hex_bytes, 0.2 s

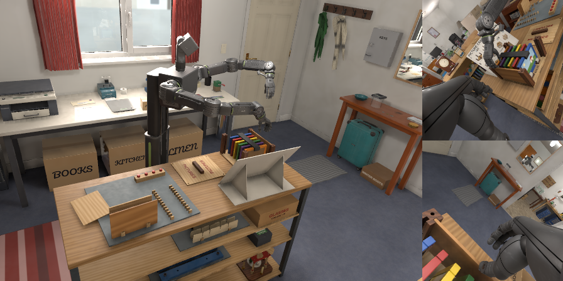R 414 874 1772, 2 100 -2, 82 -1 57, 30, tips 12 18 105, 18 61 105, 4 61 105, -11 61 102, -23 63 92. L 464 740 2074, 0 100 0, -3 0 100, 81, tips 13 10 103, 18 -89 104, 3 -90 105, -11 -90 102, -24 -88 86. Base. Camera 1079, 4 48 87, 100 -9 0

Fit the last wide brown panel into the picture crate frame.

80281D809800800800A1A8008008008008008008008008008008008008008008007E881580D8008008000008008008008008008008008008008008008008008008007B57977DD
